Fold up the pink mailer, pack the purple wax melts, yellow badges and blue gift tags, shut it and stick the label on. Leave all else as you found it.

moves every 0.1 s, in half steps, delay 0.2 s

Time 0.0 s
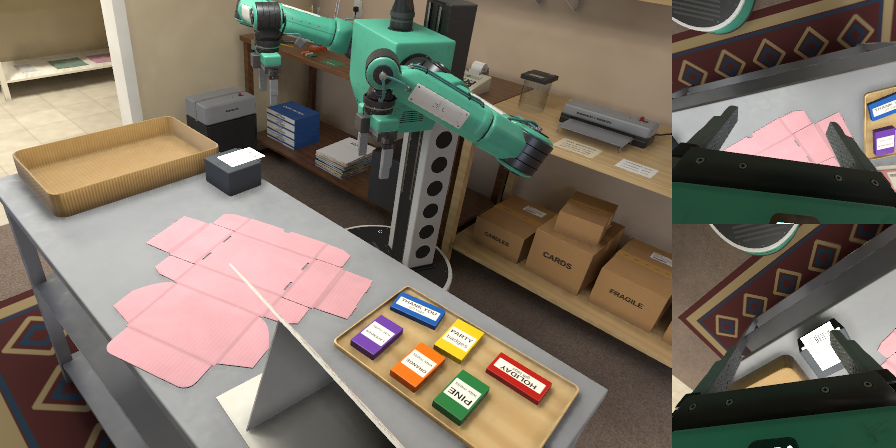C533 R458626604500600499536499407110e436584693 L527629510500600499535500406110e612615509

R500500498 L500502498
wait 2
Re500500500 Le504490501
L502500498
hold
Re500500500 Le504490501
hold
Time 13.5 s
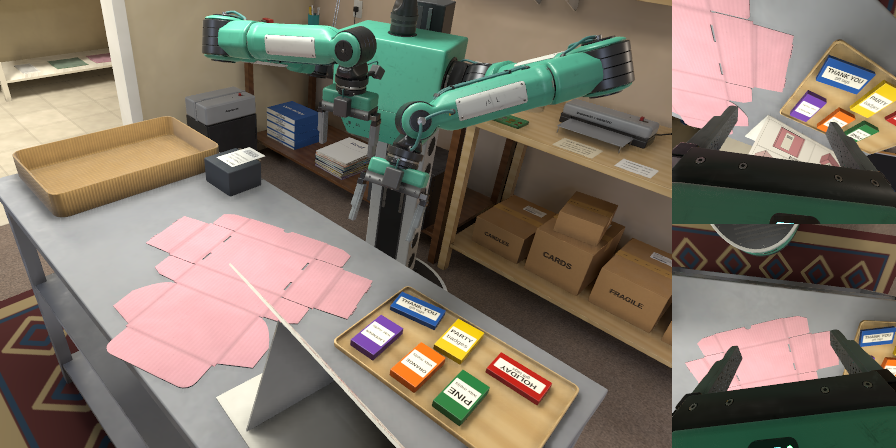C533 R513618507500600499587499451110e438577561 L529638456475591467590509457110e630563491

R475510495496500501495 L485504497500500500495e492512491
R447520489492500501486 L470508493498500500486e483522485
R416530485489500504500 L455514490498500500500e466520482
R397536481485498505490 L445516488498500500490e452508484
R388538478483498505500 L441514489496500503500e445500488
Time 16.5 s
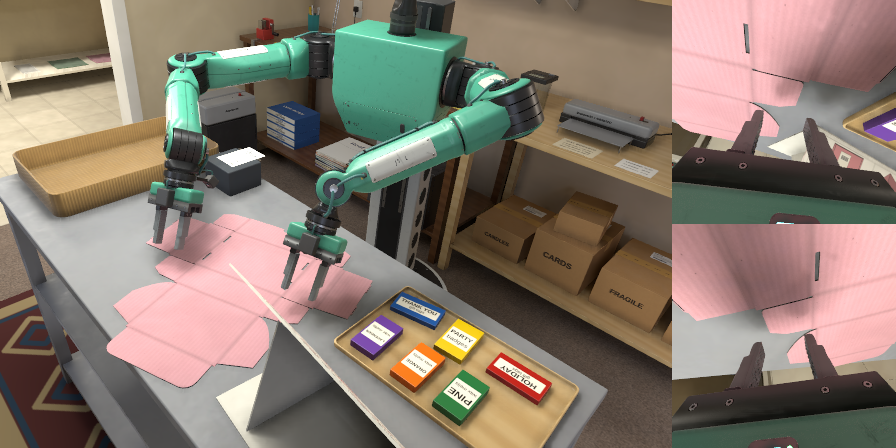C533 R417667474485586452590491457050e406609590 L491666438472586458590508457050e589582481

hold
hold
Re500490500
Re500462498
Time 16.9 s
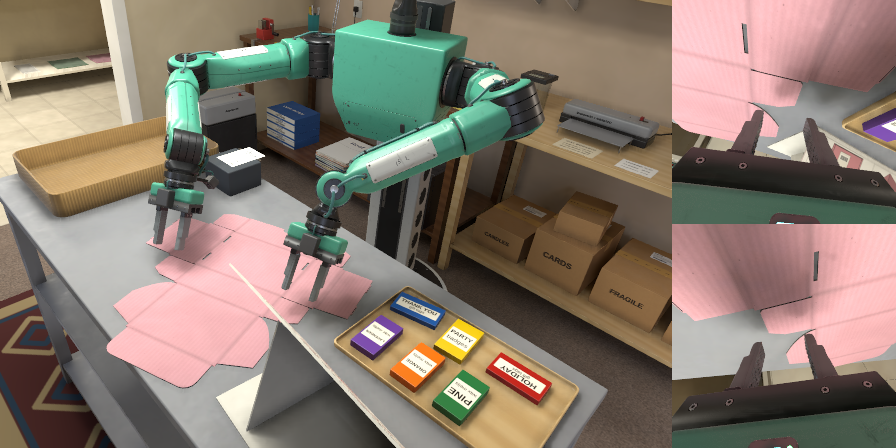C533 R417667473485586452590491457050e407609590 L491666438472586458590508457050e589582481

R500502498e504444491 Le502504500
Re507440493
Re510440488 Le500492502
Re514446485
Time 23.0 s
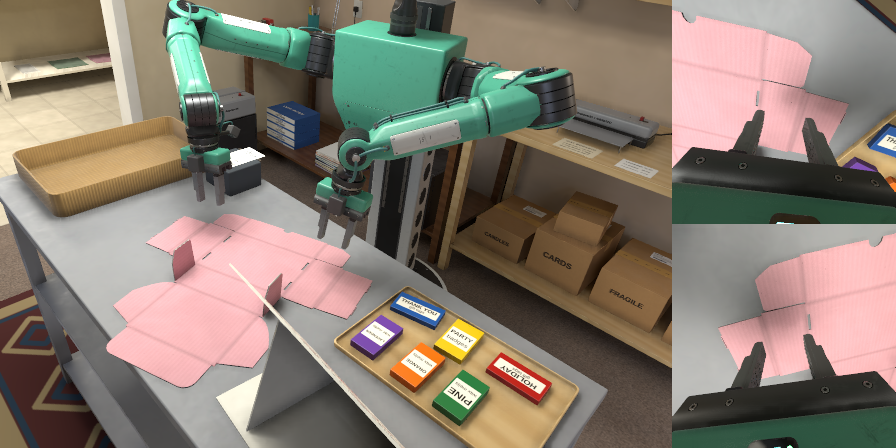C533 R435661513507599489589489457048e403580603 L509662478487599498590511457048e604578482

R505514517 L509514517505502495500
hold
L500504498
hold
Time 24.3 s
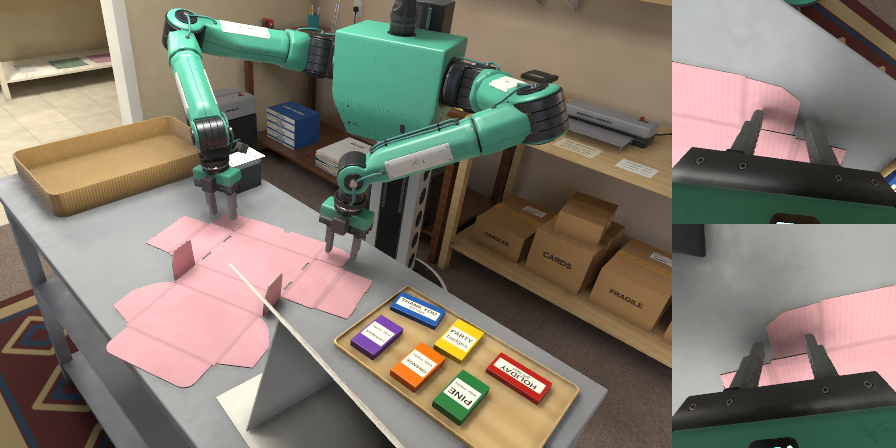C533 R439676519508600496590491457051e403584600 L513676484493600504590508457051e601584480

R514502489 L483502505
R513492492 L487492505
R506484497 L494484501
R507476497 L492476501
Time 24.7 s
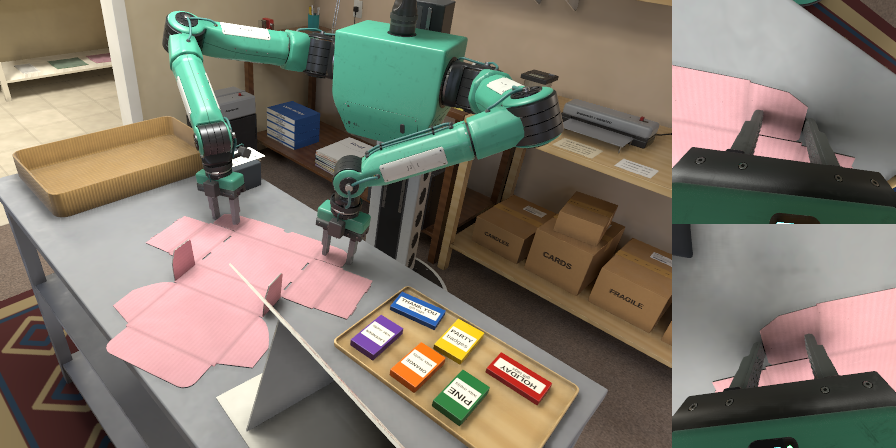C533 R441678519508600496590491457051e404585599 L511678486493600504590508457051e598585480

R505474495 L494474501e501480504
R507472493 L490472502
R511472492 L489472504
R517474491 L483474507
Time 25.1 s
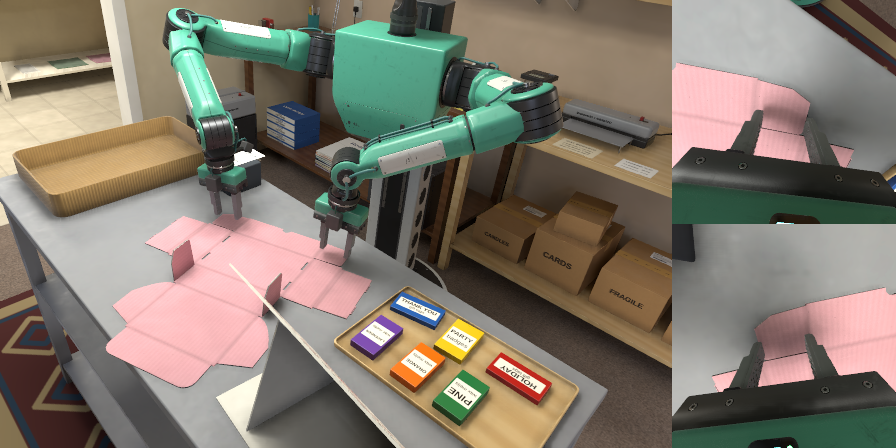C533 R442673518508600496590491457051e404583599 L509673486492600504590509457051e598582481

R522474490502500500494 L477476508500500502494
R524476487499500496500 L473476509501500504500
R528480485497500493494e505490495 L472478511503500507490
R532484484496500489500 L468484514506500511500
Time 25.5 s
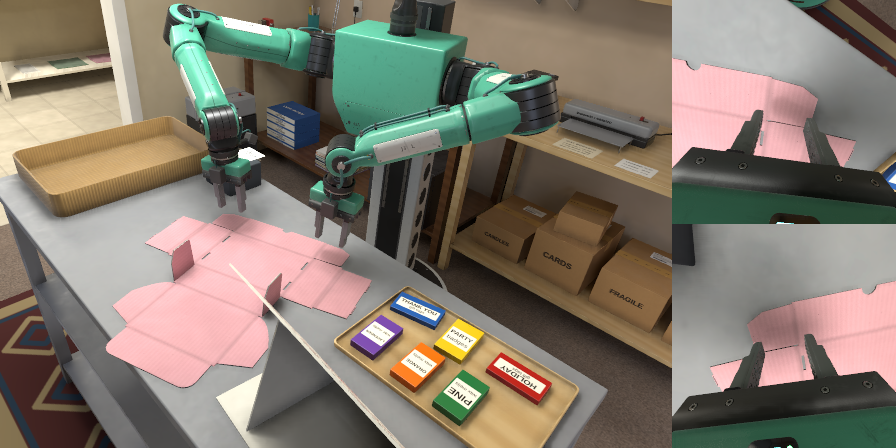C533 R446666516508600496590491457045e405580598 L506667488492600504590509457049e596579481

R535486479493500485494 L464486517509500515494
R537494479493500483500 L461494518509500517500e500508498
R539504481493500483494 L459504518507500517494
R539516481493500485500 L461518518507500515500
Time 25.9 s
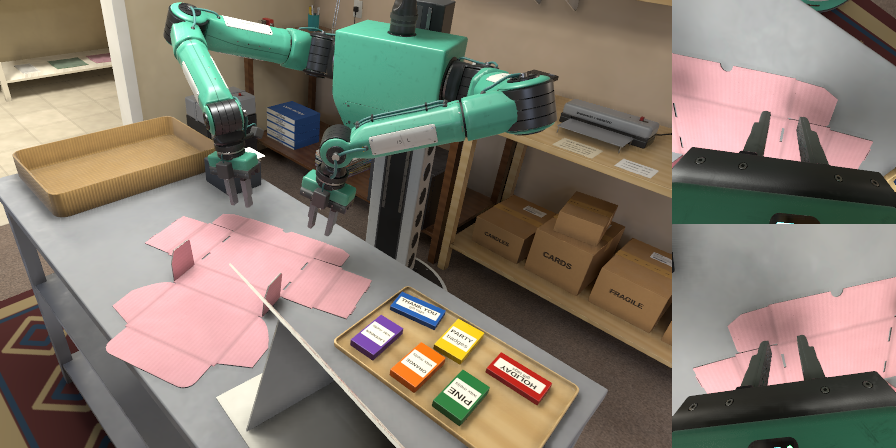C533 R454661512517598492589481458033e406581596 L498662492482598509588520458033e594580481

R535530481494500487500 L464530515506500513497
R528540485494500489500 L472542511506500511500
R518544488494500491500e500526490 L479544508506500509500
R513540492 L485540507503500506500
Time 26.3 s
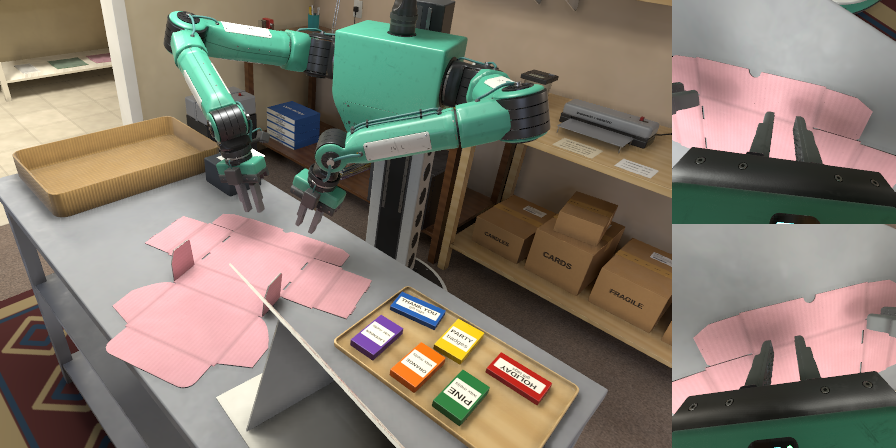C533 R461665509527596488586471459027e406585594 L491665495473596513586530459024e592585481

R509534492500500498497 L491534504
R505526495 L494526501
R502514498
R496488501 L503488495e504486501
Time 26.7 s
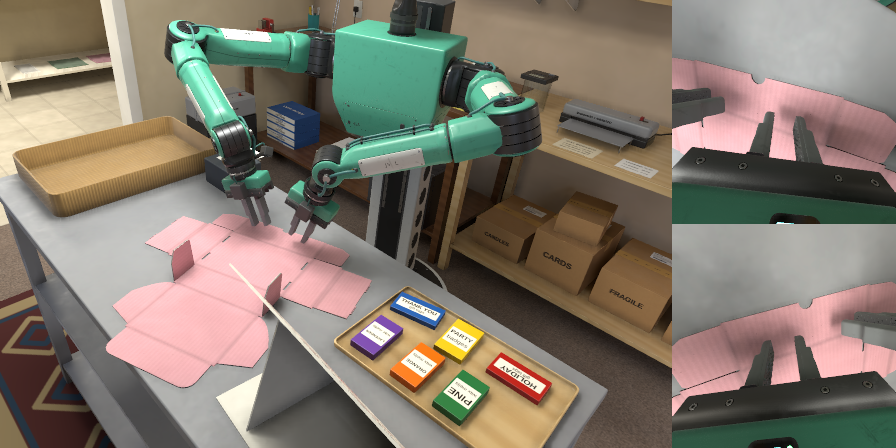C533 R464673507531594486585466460024e406591591 L487674497469594515585534459024e590592480

R491462504500500502506 L509462494500500498506e515468503
R479438508504500509500 L520438488496500491500
R470430512507502517505e505442513 L528430485489500486504
R467440510500502520500e505438517 L528446485469496496500
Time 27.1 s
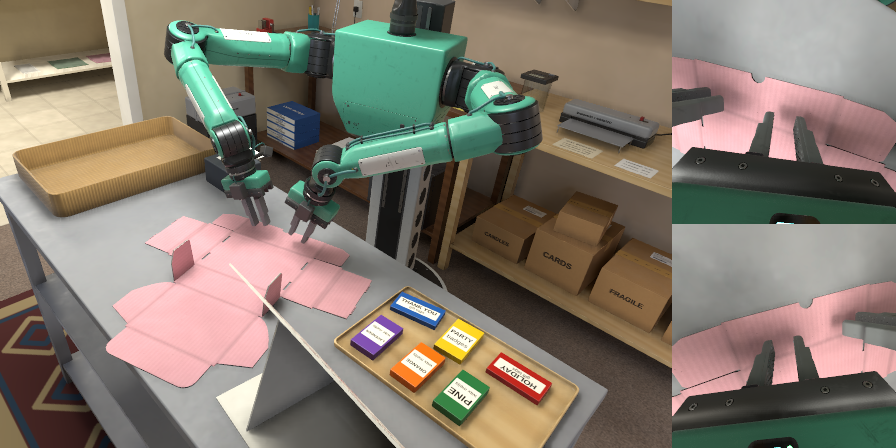C533 R463669508530594486585467460030e406586594 L488669496470594515585533459030e591586480

R469460508490502524504 L522472490449492508504
R471470505484504525500 L521486492439492511500
R470468504484504523505 L519484492435492514505
R470470504484504523500 L519484492438492516500
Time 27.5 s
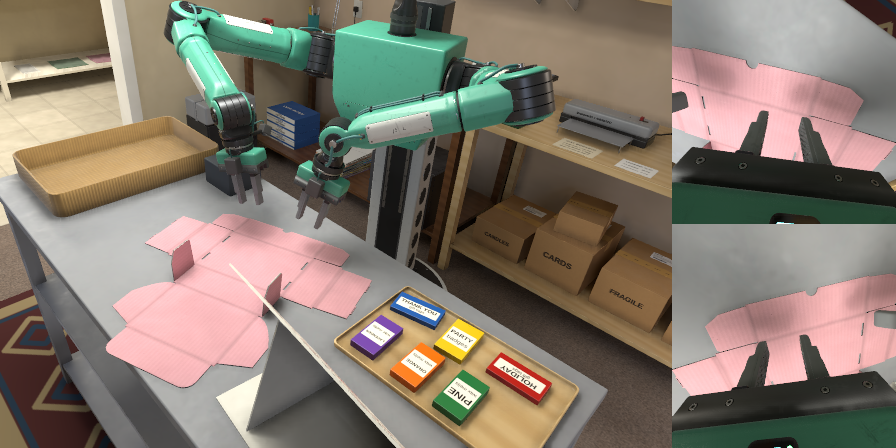C533 R457656510513598482589480459039e407575598 L494659494471595487587520456038e592569485

R470470504484504525500 L519484492438492516500
R472470503484502525500 L521490492438492516500
R472470503486502525500 L520496496438492516500
R476478504490502520500 L514500501450494513500e441534499
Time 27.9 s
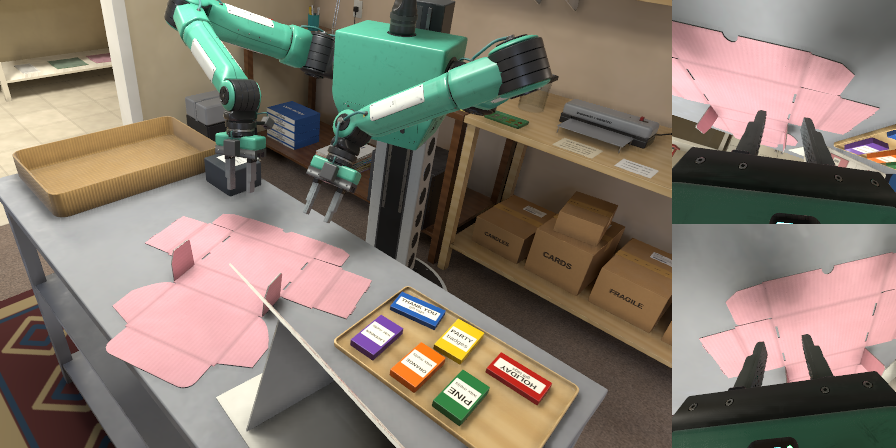C533 R451650512498596472590490458044e407569602 L498656493465579449588510454043e588564488

R484484501490502514500 L511504502465496509500e462546491
R492492499 L506506499480498504500e480534491
L502504498
hold
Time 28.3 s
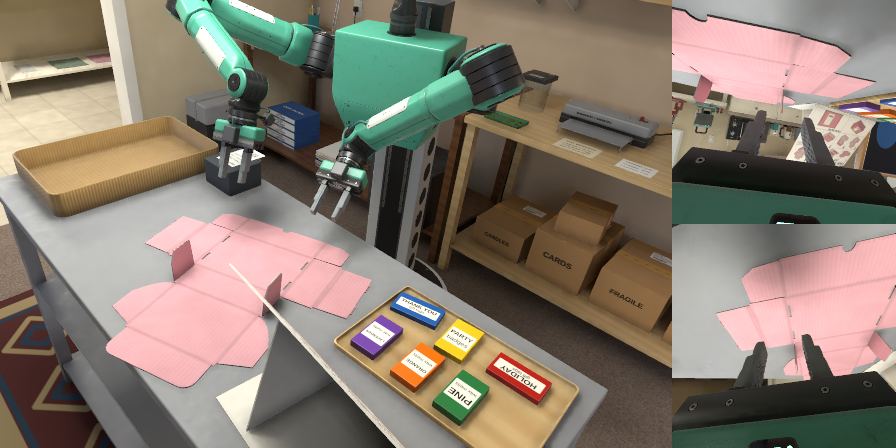C533 R446644513483591462590500457044e408564606 L502656494462550422590500456043e576572487

hold
L500514498
L497530496500498500493
L495546495e495558485
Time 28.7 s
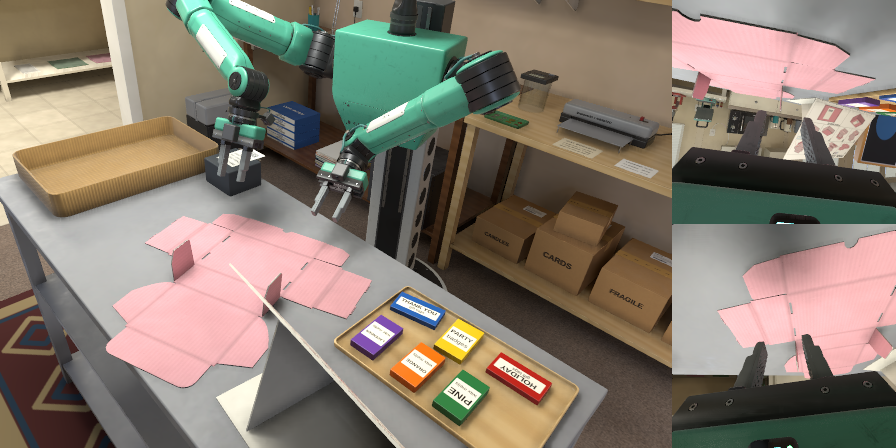C533 R446644513483591463590500457044e408564606 L502656494462548421590500456043e576573487

L493554495500500502493e501570482
L497548494
L497536496500500500469
L498520498
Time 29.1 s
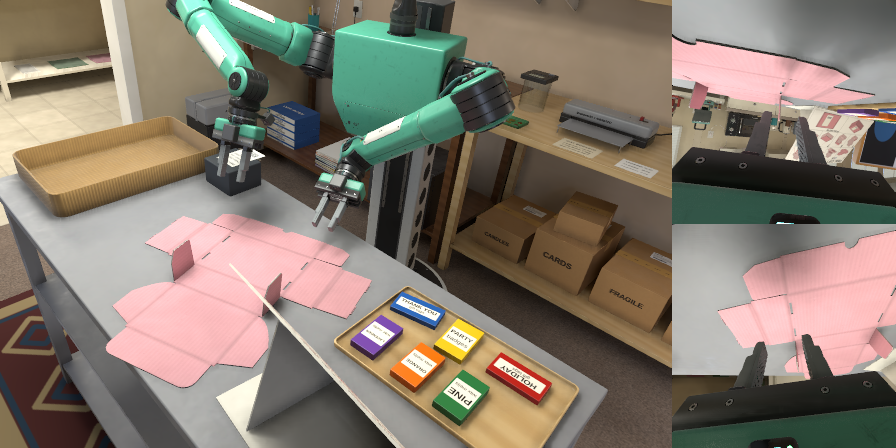C533 R446644513483591463590500457044e408564606 L501664493462548421590500457030e575582484

hold
hold
L500502498502500500500
R500500498498500502500 L497496494509500496500
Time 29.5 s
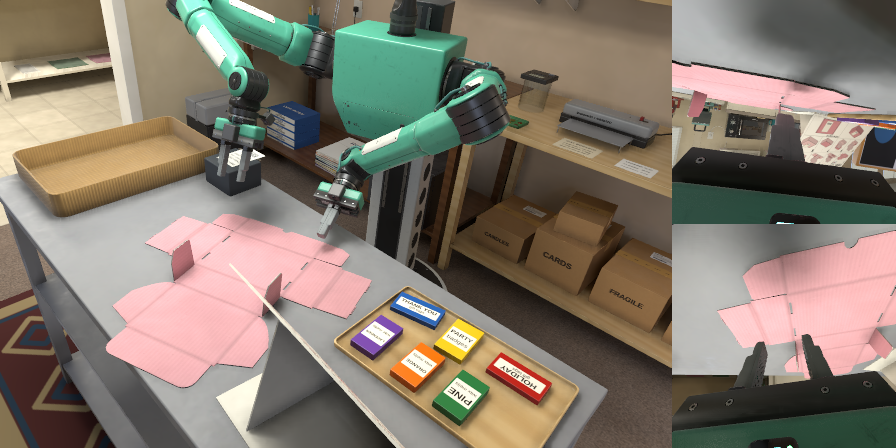C533 R446644513483591463590500457044e408564606 L501669493462548421590500457000e574587484

R500496498494500503500 L497488493519500490500
R500492498493500503500 L499478492530500484500e542454498
R500490498491498504500 L501474494539498481500e549446501
R500490498491498504500 L501474496543498480500e547450503
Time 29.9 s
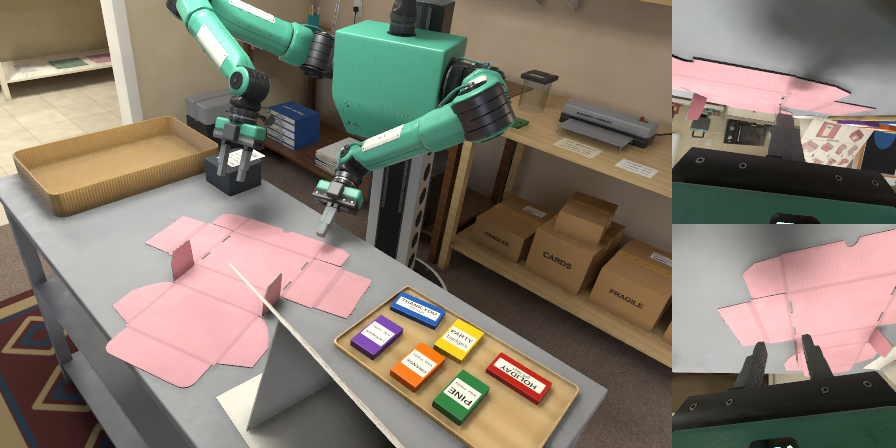C533 R446643513481590461590500457044e408564607 L500667492464555424590500457000e577584483

R500490498491500504500 L502478502545498479500
R499488496489500506500 L503480506545498479500
R500490498489498506500 L506482509545498479500
R500490498491498504500 L506486513545498479500
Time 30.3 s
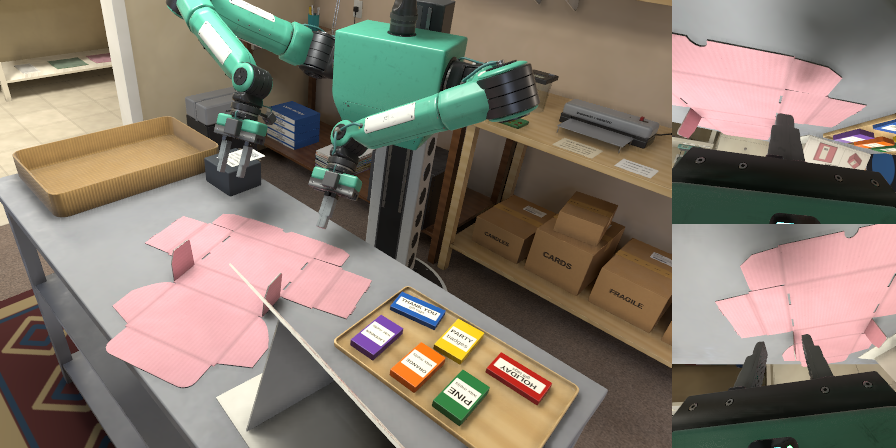C533 R446641513479587454591499458044e407563609 L501661492474579445591500458000e586574484

R502490500491498504500e500492510 L506488513543498480500e512500498
R504490499489500504500 L509490515543498480500e507506497
R506492501489500504500 L509492517545498479500e501514496
R509496502491498506500 L509494517545498481500e499528492
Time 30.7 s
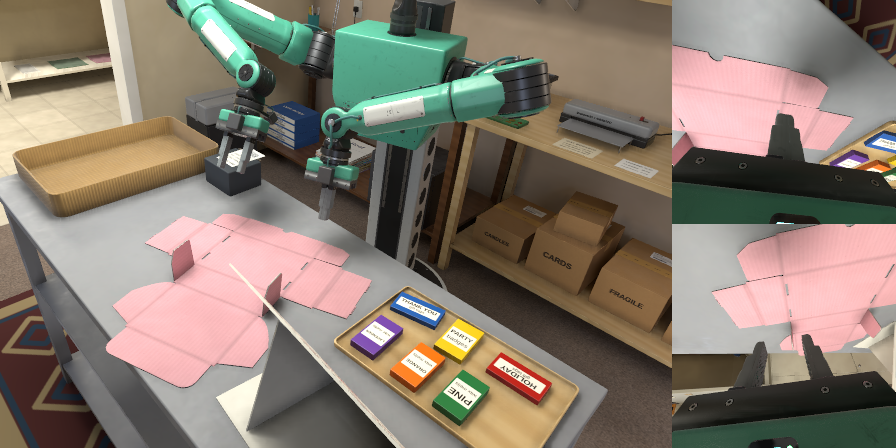C533 R446638513477582447591500459044e407562611 L502657495488596474591500459000e591573484

R509500502491498506500 L509496515545498481500e494534491
R511504502491500504500 L508500511543498480500e488536492
R511506504491500504500 L506500509543498480500e482538493
R511506504489498506500 L505502507543498482500e479540494
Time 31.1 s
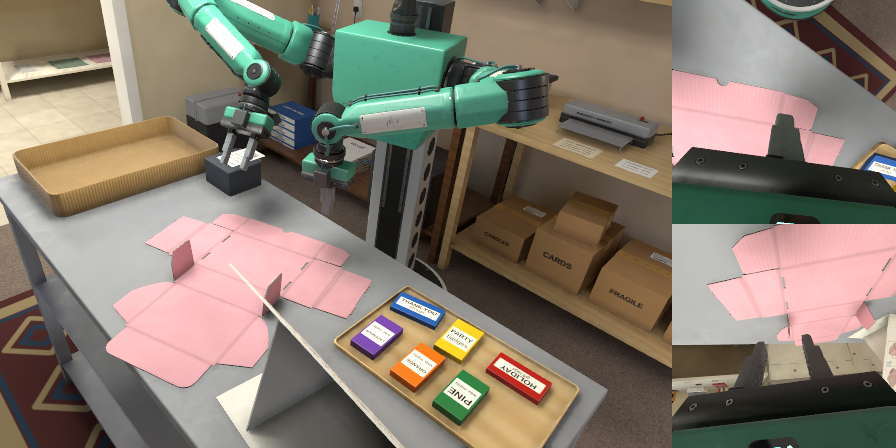C533 R448637514474576440591500460044e406562612 L504655498504599511592500460000e590580482

R511508502489498506500 L505504505543500482500e475538497
R509508502491498504500 L502506502543500482500
R509508502491498504500 L499506496543498482500
R509506502493500503500 L497506494534500484500
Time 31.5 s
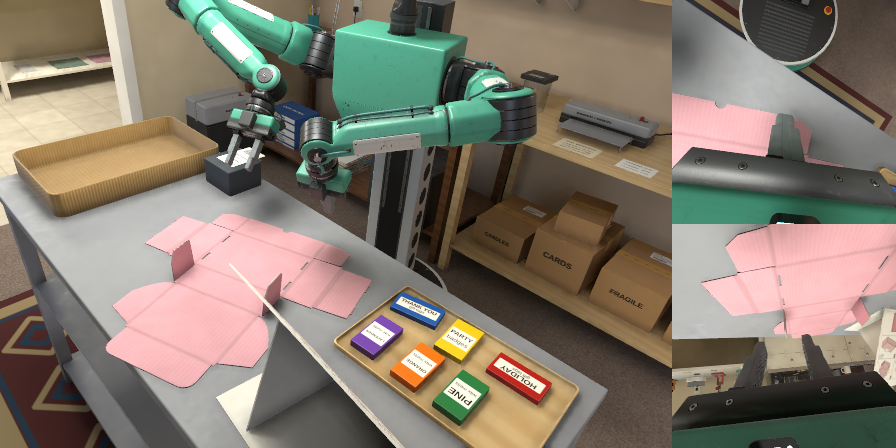C533 R451637515472570435592500460044e406564611 L505655500516591538592500461000e587586481

R508504501494500503500 L497506493524500487500
R504502499 L499504494513500494500
hold
hold
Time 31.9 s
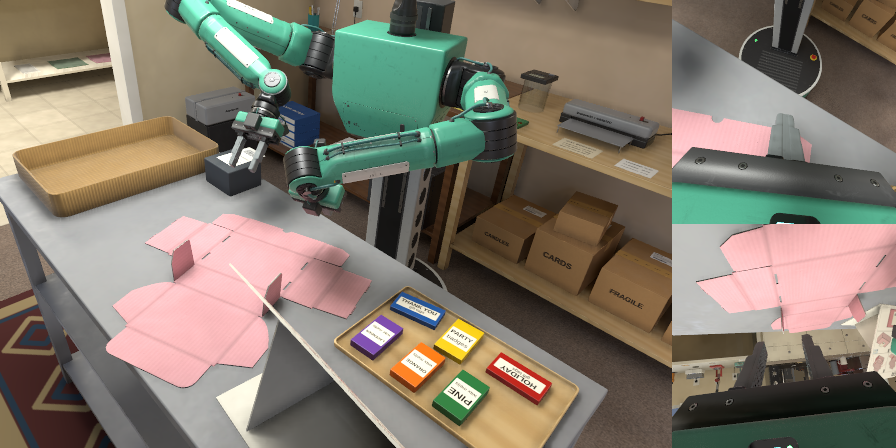C533 R453638516470565430592500461044e405566610 L505656499526575561592500461000e579596481

hold
R490512500509500494500 L504504491491500506510
R478526504520500488503 L511506484484500511524
R469536508531500482500 L516508475474500515500
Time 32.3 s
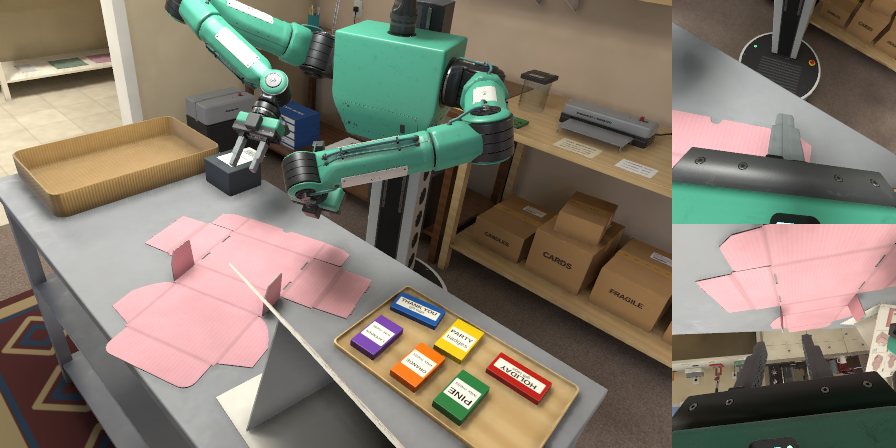C533 R452639516471568432592500461044e405566611 L506656498525576560592500461009e581595481

R463546511541500478500e487520519 L518512468467500518516e554466494
R463552509544500475500e487528506 L520516466464502523500e560464497
R467556508544500474503 L518522466464502523510
R472558505544500474500 L514526467464500523500
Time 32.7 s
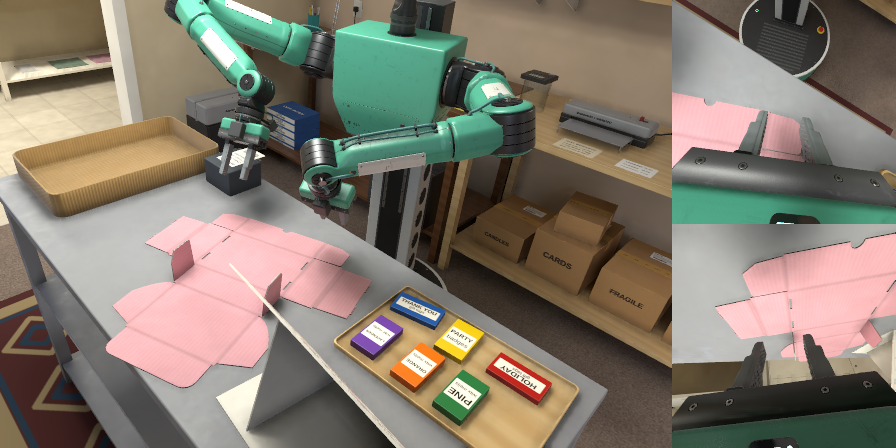C533 R444648518483587454592497460047e403569614 L510658493513591540592504460040e592589480

R476562502546500475500 L511530470463500521500
R480562502546500475500 L507534472463500521500
R484562501540500476500 L505536475465500521500
R490564502526500485500e504534465 L503548483478502514500e520502500
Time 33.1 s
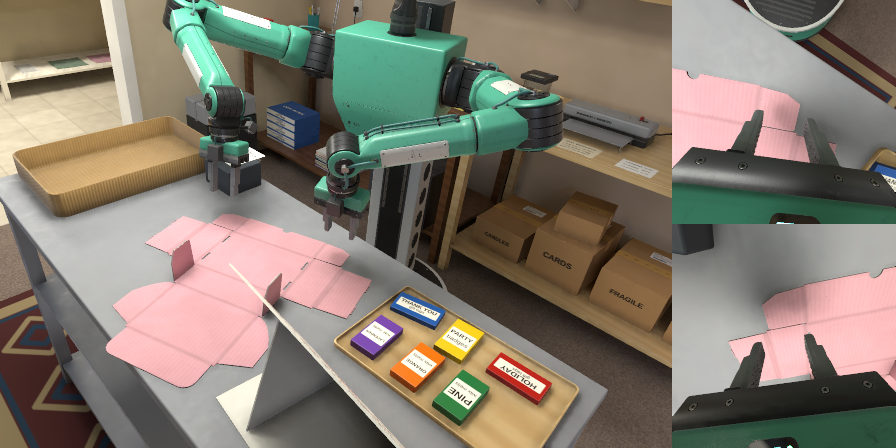C533 R439661519501599485591493458050e403576607 L512664487498599513591508459050e602587480

R494562501e502526477 L501556494
R498554500e500522488 L502554498
R498544498e500518490 L500544498
R500532498 L500534498
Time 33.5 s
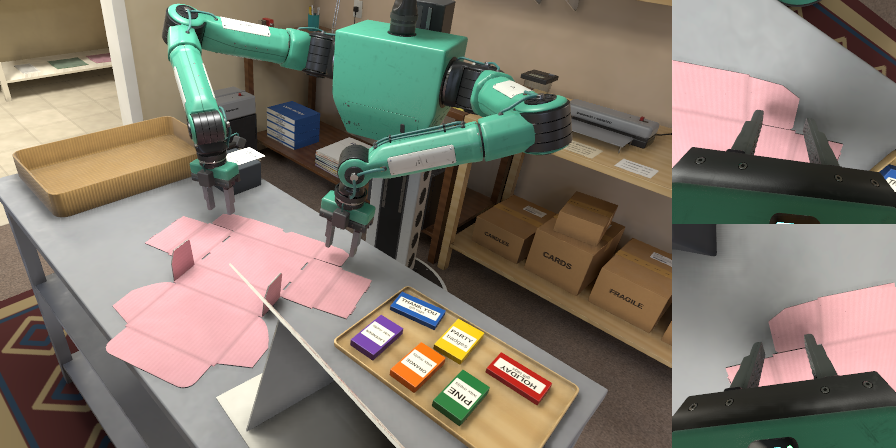C533 R437673520508600497590491457050e403581602 L513673485492600504590509457050e604588479

R500522498 L500522498
R500514498 L500514500
hold
hold
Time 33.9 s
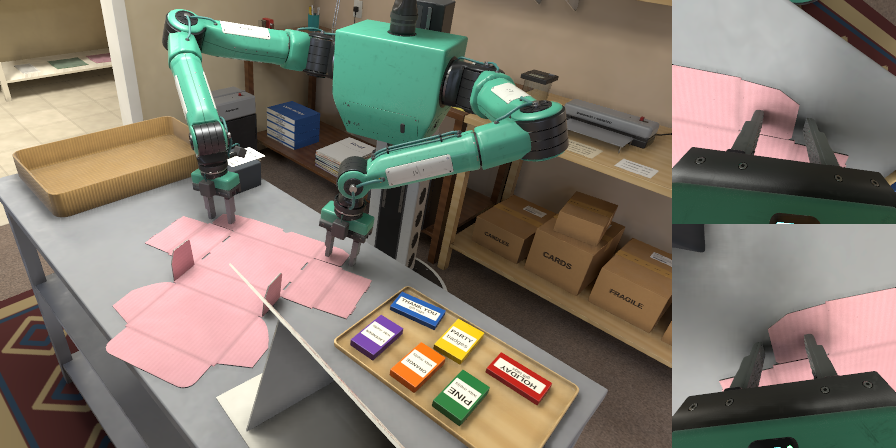C533 R437678520508600496590492457050e403585600 L513678484492600503590509457050e603591479

R506508497 L494510503
R511508496 L489508506
R519508492 L481506510
R522506490 L479504510
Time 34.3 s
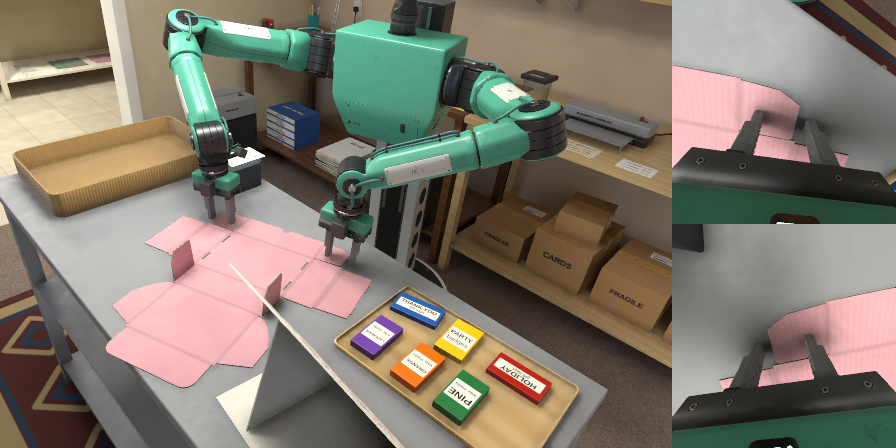C533 R438678519506600497590493457051e404584599 L512678485493600503590508457051e602591479

R517496493 L485496507502498502500
R509486496 L493486503
R507474495 L493474503
R511470494 L491470504
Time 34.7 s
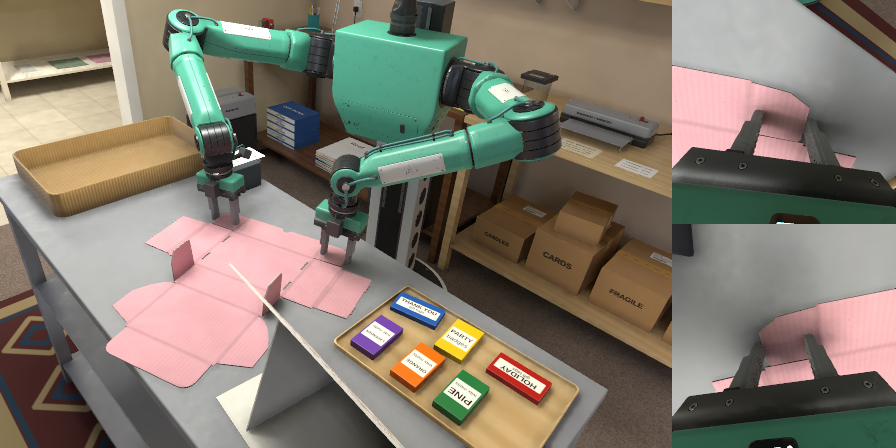C533 R440677519506600497590493457051e404584598 L510677486493600504590508458051e600591479

R515470491 L487472505
R517472491 L483472507
R522472488e509482492 L476470511
R528474485499500496494e510482490 L472474511501500504494
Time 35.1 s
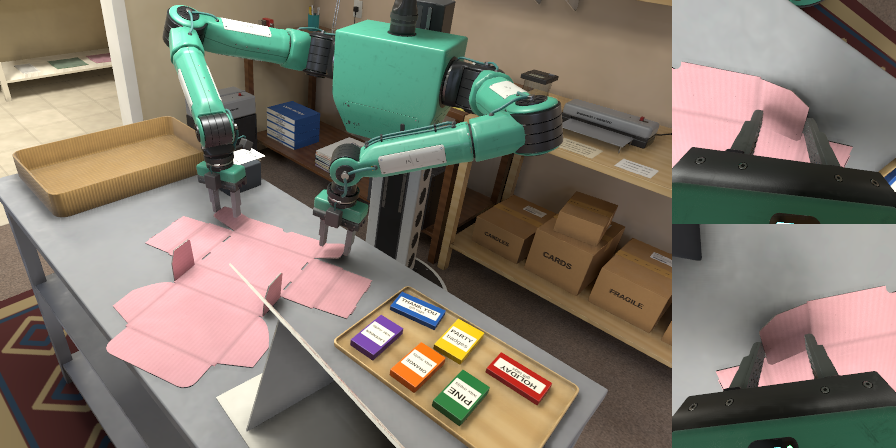C533 R442671518507600497590493457051e405582599 L509672487493600503590508458051e600589479

R532478484497500494500 L468478514503500506500
R535482481496500491494 L466482514506500509489
R533482482494500487500 L466482514506500513500e496496501
R536484483493500483494 L464484517507500517494
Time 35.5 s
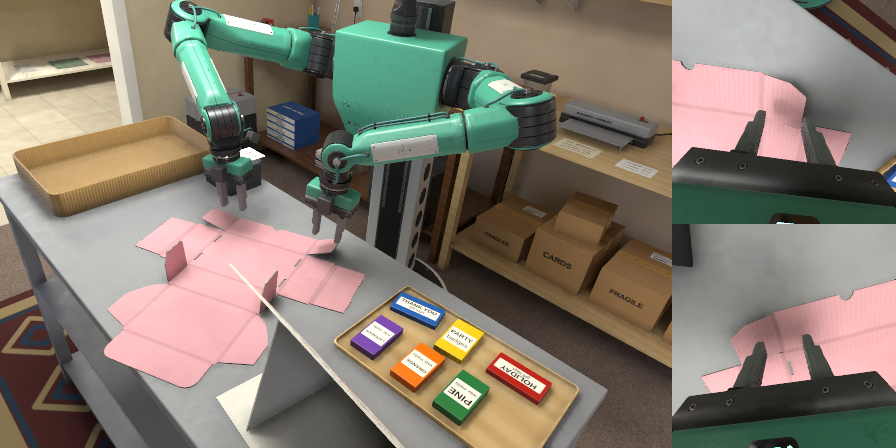C533 R447665515509600496590490457039e406578597 L503666489491599504590510458039e597587480

R537492481490500481500 L461490518509500517500
R539504479493500483494 L459504518509500517493
R539518479493500485500 L460520516507500515500
R537530481494500487497 L464530515506500513500
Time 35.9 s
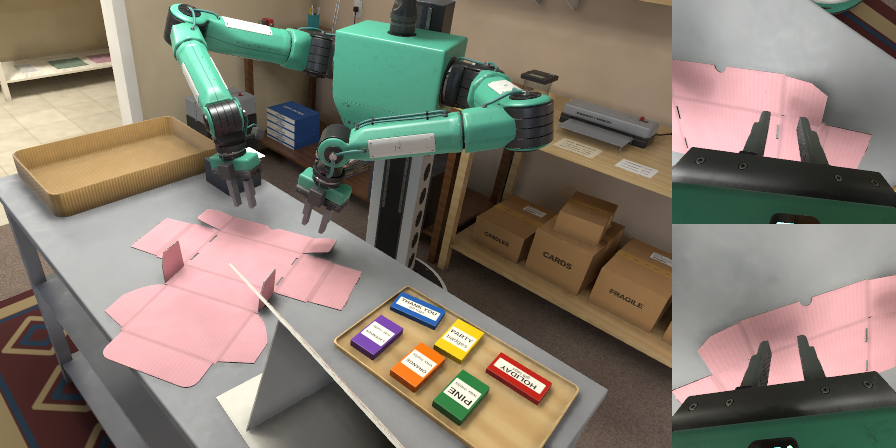C533 R455662512521597490588477458027e406580597 L495662493480597510588523459026e596588480

R528540487494500489500e500528488 L472540513506500511500
R518544488496500491500e500526490 L479544508504500509500
R513540492497500494500e502522489 L487542505
R509534494e504514489 L491536504500500502497
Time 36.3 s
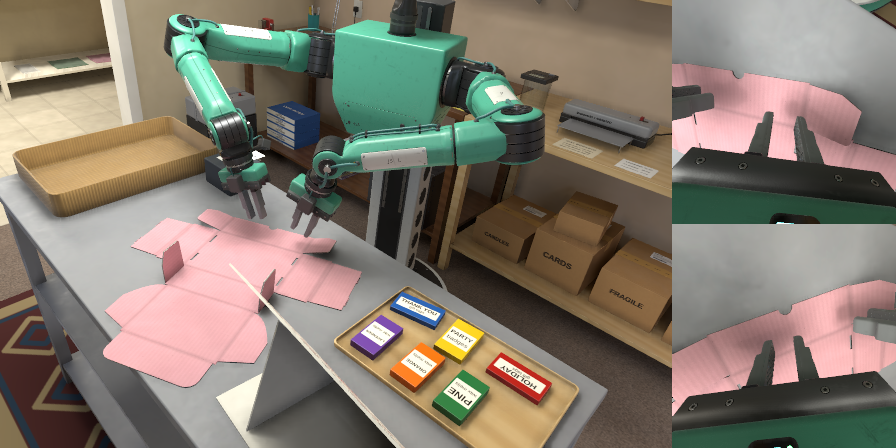C533 R462669508529595486585468459024e406586594 L488669497471595514586533460026e593594479

R505524495 L492524501
R502514498 L496512499
R496490501 L504488497e504484501
R491462504502500502506 L509462494500500500507
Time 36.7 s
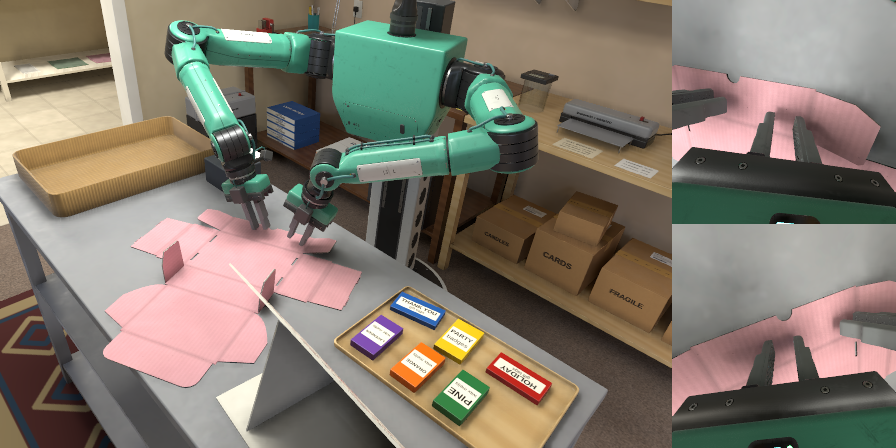C533 R464675507531594485585466460024e407590591 L486675497469594514585534460023e591599479

R479438508506500509500 L520438488497500493500
R470428512505500517505e505438513 L530430484489500486507
R469442510498500521500 L528448487468496494500
R471460505490502522504 L522472490448494506505
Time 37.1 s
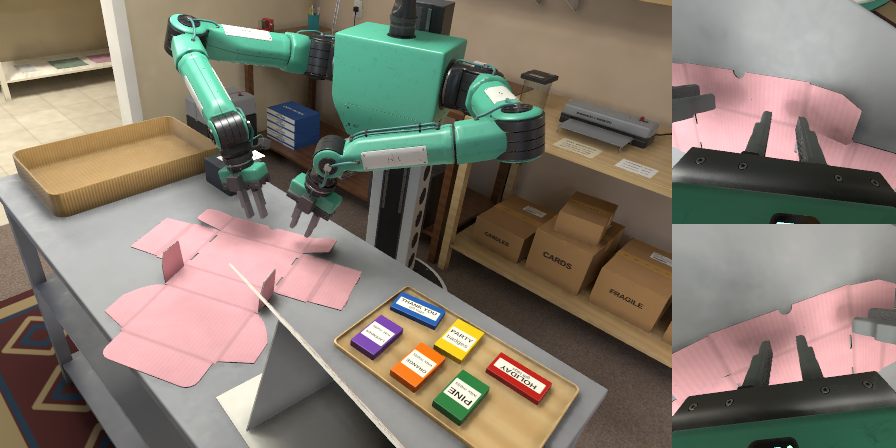C533 R461665509526596487586471459035e406586594 L489665496472595512586530459034e593593479

R469472506486504525500 L519486492439492511500
R470468504484504525505 L519484490437492514504
R470468504484504525500 L519484492437492514500
R470470504484502525500 L519486492438492516500
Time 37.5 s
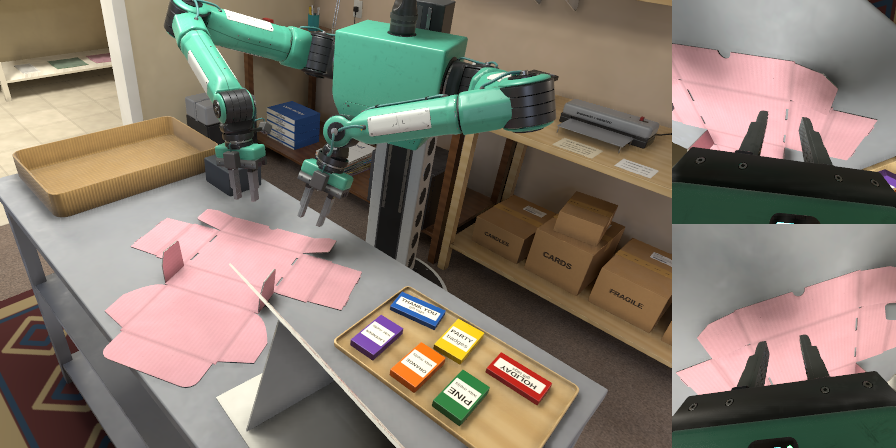C533 R454654511507597478590484459044e407572600 L495658494468590469588515454043e594576482

R470470504484502523500 L521490494438492516500
R472472503484504523500e506464521 L522496496440492515500e440506507
R478476502487504519500e507468515 L516500499449494511500e437510510
R486484503492502514500 L511504502465496509500e449514508
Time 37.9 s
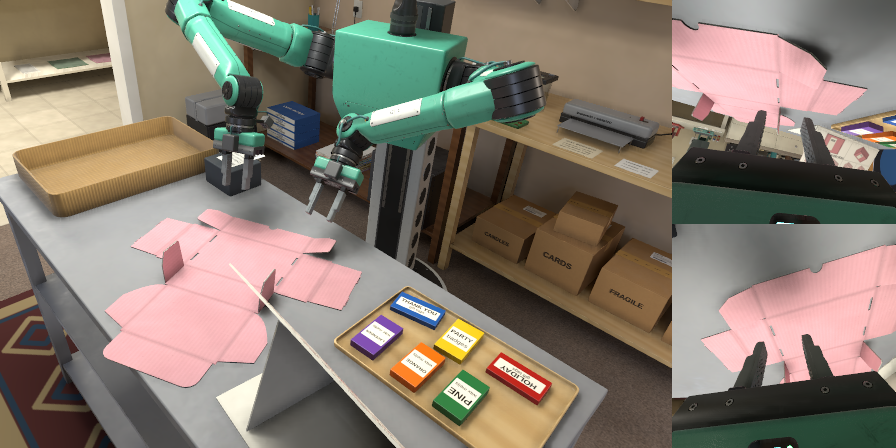C533 R447647512488593466591496458044e408565605 L500656493463562431589504455043e585575484

R490494500 L506506501483496505500
R496500499498500502500 L502504498494498501500
R500502498
hold
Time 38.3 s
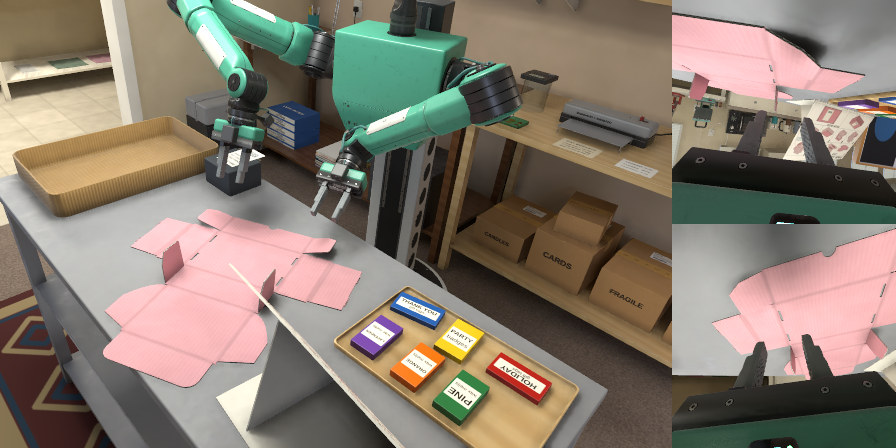C533 R445645513482591462590500457044e408562606 L502656494462548421590500457043e578577485

R500502498502500500500 L500502498502500500500
R490510502505498495500 L505504495514500497500
R479518506508496490503 L510508490528502495504
R465526511511494484500 L516512487543502490500e581484489
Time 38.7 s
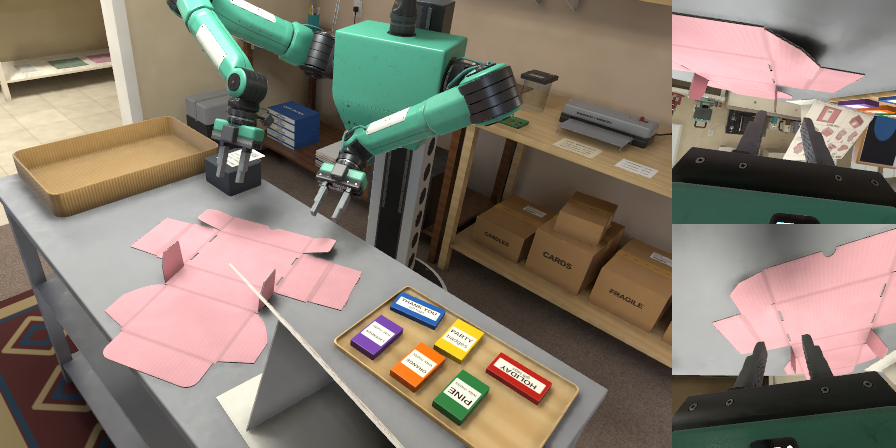C533 R445645513483591463590500457044e408562606 L502656494463550422590501457043e578577485

R457532512516494479505 L522516486557502487505e594482493
R456540514518492476500 L518520487563504486500e593490495
R462544513518492476500 L514526489565504488500e575502496
R465548511518492478500 L509530492565502488500
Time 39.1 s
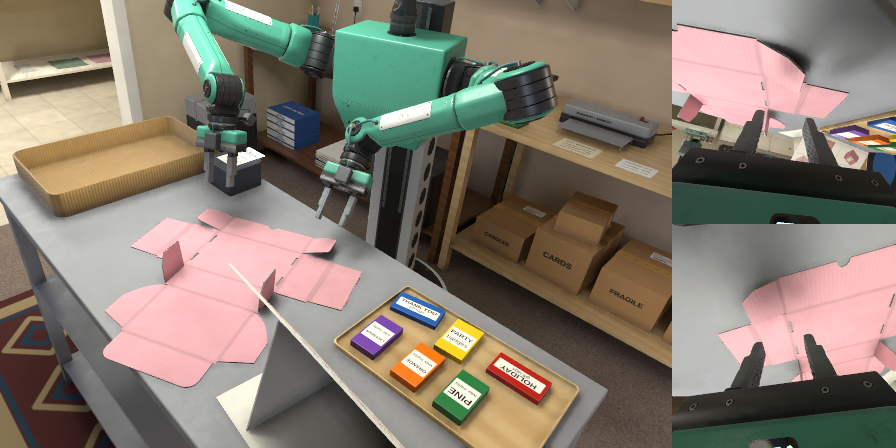C533 R437651516497596472592492461049e404568611 L506658492466576444590509457048e593574483

R469552508518492478500 L505530493563502486500
R471556507518492476500 L503532495565504486500
R475556507516492479500 L502532498561504489500
R488558502510496488500 L498546500537502493500
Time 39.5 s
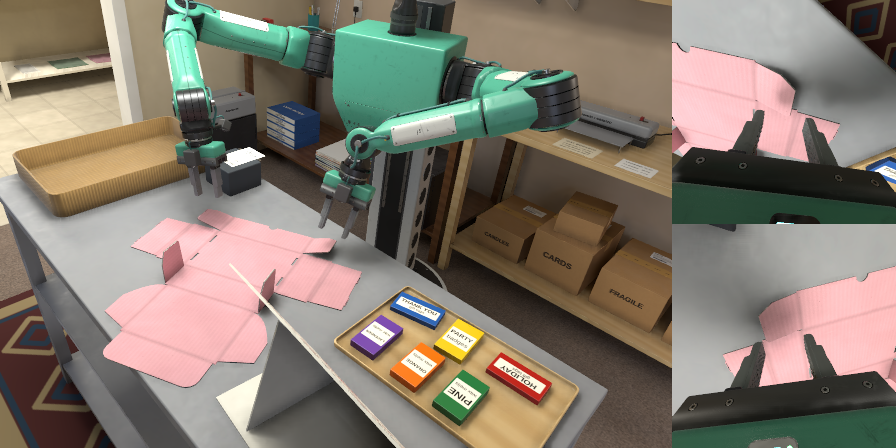C533 R430661518514598485592481465049e400578612 L507664490474595486590520462048e606577482

R504560497e501524484 L493556503514502497500
R509546496500500500500e503512485 L489548506
R511532496 L489532504
R517516493 L483516505e480498500
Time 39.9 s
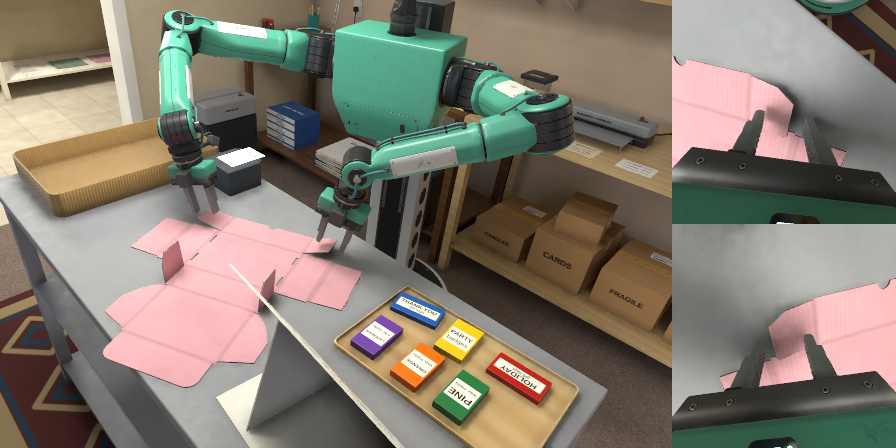C533 R428673519522597492591476466049e399587609 L506674490477597509591524466048e605588479

R522506490 L477506506
R521498490 L479498506
R515492491 L485494505
R517486493 L485486505
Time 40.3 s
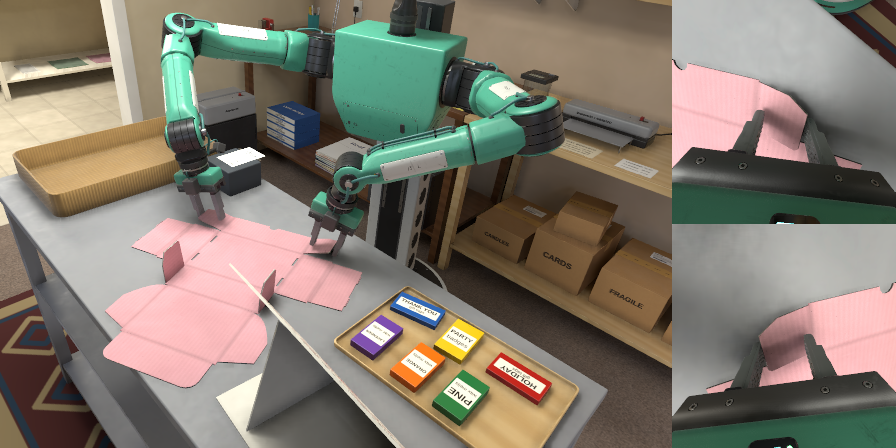C533 R432676518522597492591476466050e400588606 L503676492478597509591524466049e601589479

R519482490 L481482506
R521478490 L481478506
R522472490500500498496 L479472506500500502497
R524468489 L477470506
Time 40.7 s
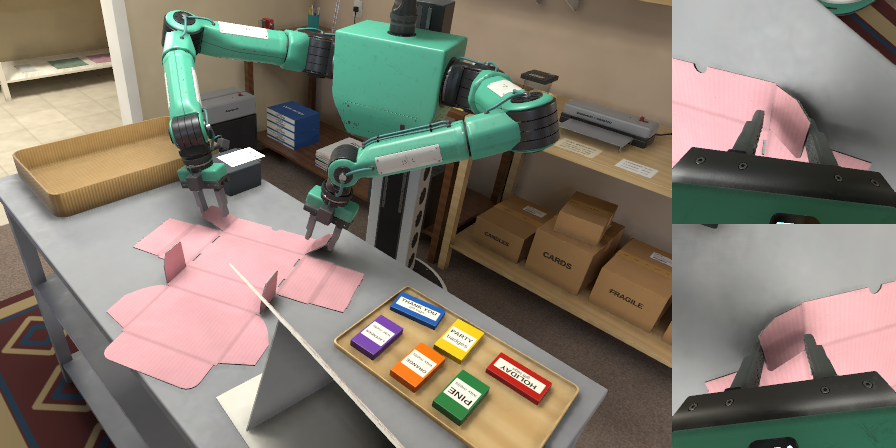C533 R435671516522597492591476466049e401586604 L499672493478597509591524466048e598587480

R524470489500500500493 L475472509500498500493
R530474486e511480484 L469474510
R536478485500500500494e513480481 L462478513500500500494e465482507
R539488482499500496500e510492480 L460488514501500504500
